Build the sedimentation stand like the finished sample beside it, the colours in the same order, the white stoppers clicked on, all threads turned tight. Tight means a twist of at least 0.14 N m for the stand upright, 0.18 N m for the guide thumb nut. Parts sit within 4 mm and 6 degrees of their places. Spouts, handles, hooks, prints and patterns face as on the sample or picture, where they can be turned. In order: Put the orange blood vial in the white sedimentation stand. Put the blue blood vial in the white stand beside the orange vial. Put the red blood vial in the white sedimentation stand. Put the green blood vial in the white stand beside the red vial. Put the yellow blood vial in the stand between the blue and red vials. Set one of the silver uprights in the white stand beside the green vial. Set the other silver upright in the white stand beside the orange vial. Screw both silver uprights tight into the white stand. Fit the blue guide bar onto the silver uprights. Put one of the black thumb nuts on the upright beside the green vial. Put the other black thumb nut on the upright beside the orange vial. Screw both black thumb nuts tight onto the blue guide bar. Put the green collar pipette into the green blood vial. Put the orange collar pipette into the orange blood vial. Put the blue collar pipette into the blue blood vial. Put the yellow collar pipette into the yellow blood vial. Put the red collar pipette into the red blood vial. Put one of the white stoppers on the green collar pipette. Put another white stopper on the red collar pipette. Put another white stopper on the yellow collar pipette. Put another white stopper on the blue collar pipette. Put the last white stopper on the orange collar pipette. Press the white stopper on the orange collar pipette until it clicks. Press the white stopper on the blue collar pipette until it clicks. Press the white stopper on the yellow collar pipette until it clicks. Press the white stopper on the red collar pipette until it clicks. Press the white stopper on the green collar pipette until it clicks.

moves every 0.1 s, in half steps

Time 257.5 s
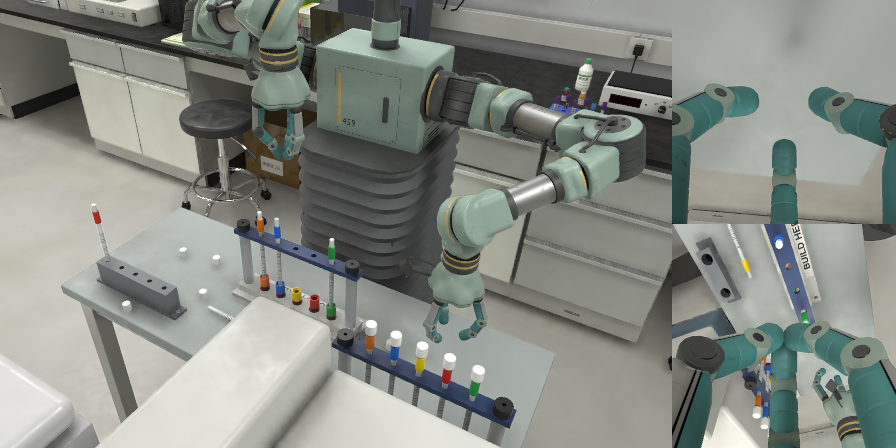C535 R478612470501600501599498515005t500489646i509505646m492505646e441574525 L552683433500600500487500599038t500527646i523486647m476487646e615604460

R465558494500484500500t500481500i517510500m483510500
R453582489498474501500
R446600487498466501500
R442614486498462501500
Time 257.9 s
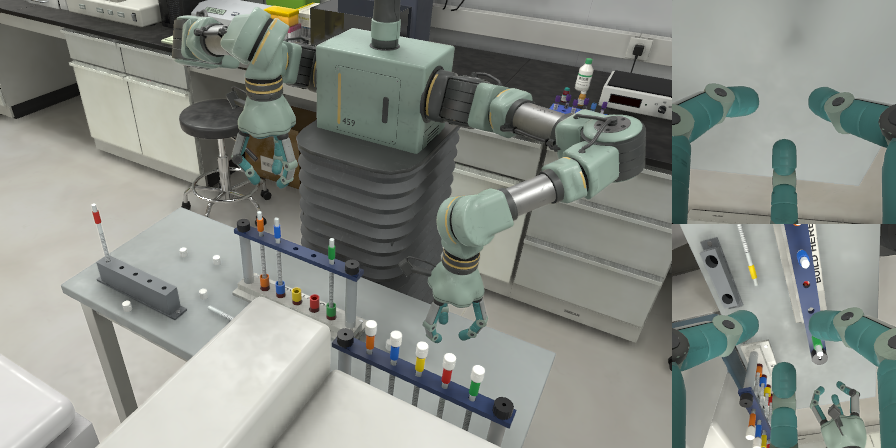C535 R471625467501600501596499529039t500472647i524514646m477514647e435582525 L552683433500600500487500599038t500527646i523486647m476487646e615604460

R444622485498460501500
R446628487498458501500
R449628488498458499500
R451630489498458501500
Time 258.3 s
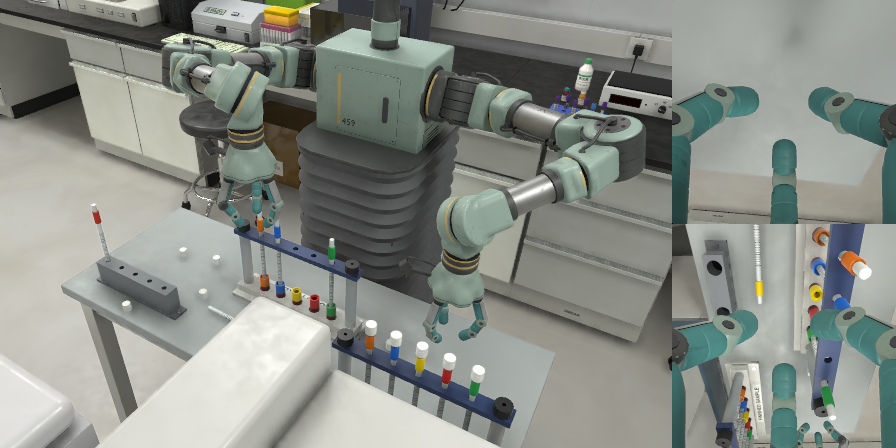C535 R463645464501600501587499549040t500472647i524514646m476514647e428594525 L552683433500600500487500599038t500527646i523486647m476487646e615604460

R453632489498458501500
R460634491498458501500
R464634492498458501500e485590498
R469634494498458501500e487596500
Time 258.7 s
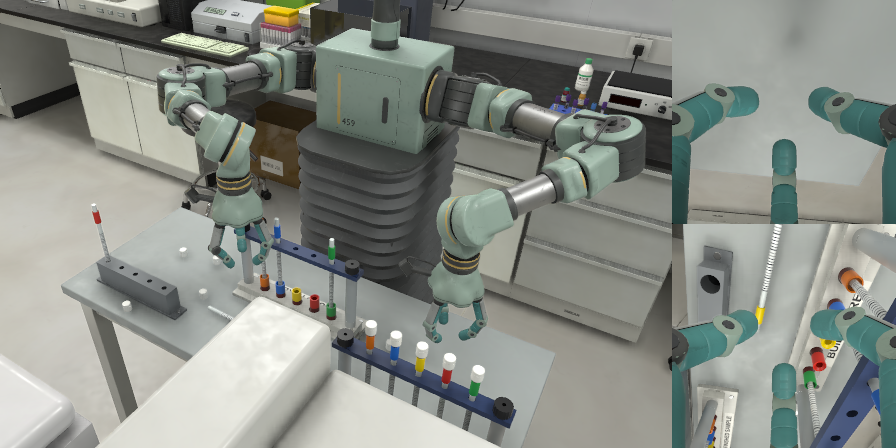C535 R456666462501600500574499568040t500472647i524514646m476514647e423607525 L552683433500600500487500599038t500527646i523486647m476487646e615604460

R474636495498460501500e495594497
R480628497498462501500
R485620500498466501500
R490600501498476501500
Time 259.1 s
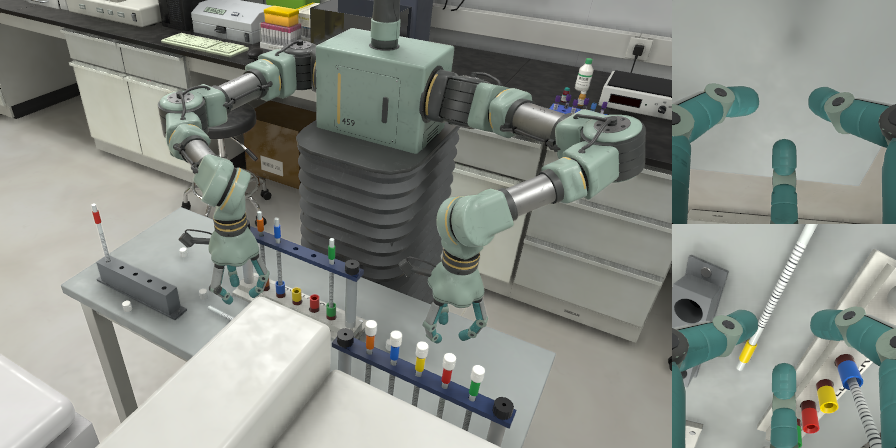C535 R453687461500600500558500581040t500472647i524514646m476514647e422620525 L552683433500600500487500599038t500527646i523486647m476487646e615604460

R494576502498486501500
R499548502
R499524502
R499508502500498500500
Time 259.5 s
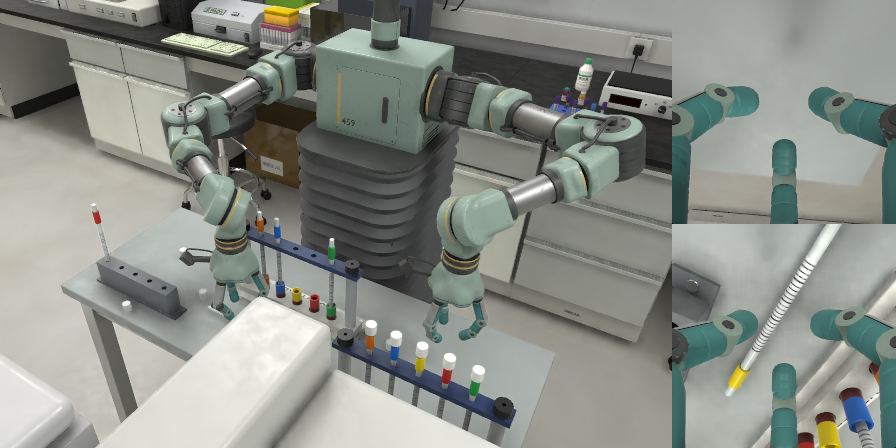C535 R453695461500600500555500584040t500472647i524514646m476514647e423627525 L552683433500600500487500599038t500527646i523486647m476487646e615604460

hold
hold
hold
R499506504499502498500
R497518505498502499500
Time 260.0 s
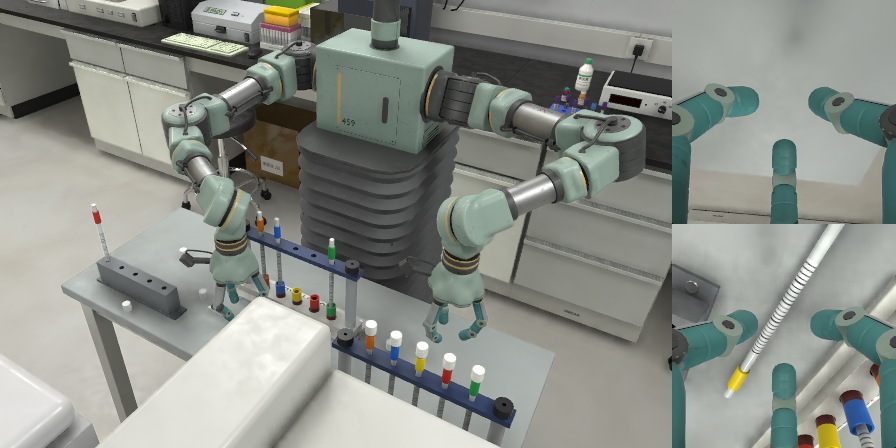C535 R452696461501600500555500584040t500472647i524514646m476514647e423627525 L552683433500600500487500599038t500527646i523486647m476487646e615604460

R497534505
R497544505498500499500
R499540504
R499530504
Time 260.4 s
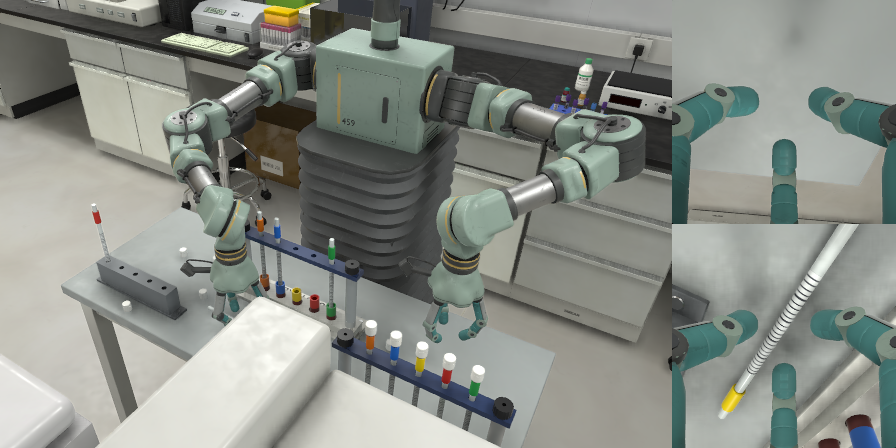C535 R452702461501600499555500584040t500472647i524514646m476514647e423631526 L552683433500600500487500599038t500527646i523486647m476487646e615604460

R501516502
hold
hold
hold
Rt500504500i497498500m504498500
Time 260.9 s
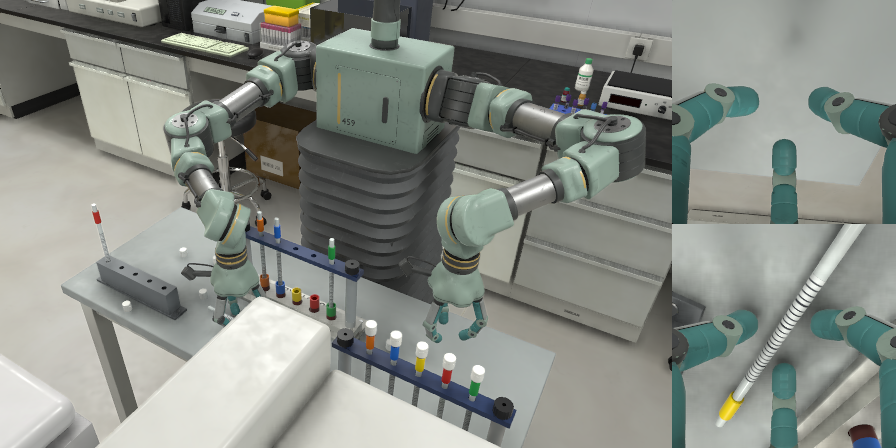C535 R452704461501600499555500584040t500472647i524514646m476514647e423633526 L552683433500600500487500599038t500527646i523486647m476487646e615604460

Rt500505500i496498500m504497500
Rt500505500m504497500
Rt500505500i496498500m505497500
Rt500505500i496498500m505498500
